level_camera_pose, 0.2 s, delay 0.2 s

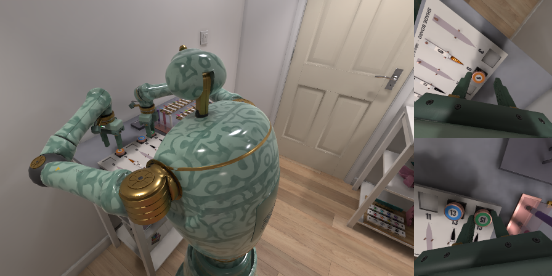R -262 589 843, 0 100 0, 13 0 99, 36. L -377 544 679, 0 100 0, -98 0 22, 50. Base. Camera 625, 2 59 81, 100 -3 0
R435647461500600500513500599036 L406636420500600500402500522050 B500500500

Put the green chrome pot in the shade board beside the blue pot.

R435646461500600499513501599047
